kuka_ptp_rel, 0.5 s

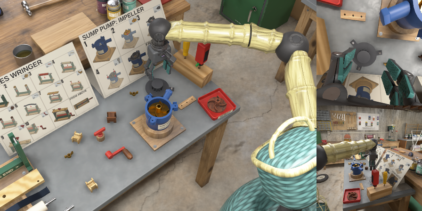R joints 105 33 79 88 104 88 -124, 826 -113 150, -1 1 -100, 6 100 1, 72. Torso joints 523. Base. Camera -73 480 1371, 49 -33 -80, -52 -85 3

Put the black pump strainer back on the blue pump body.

PTP_REL {A1 -3.57, A2 -0.39, A3 -2.37, A4 -2.41, A5 -2.54, A6 -4.19, A7 1.46}
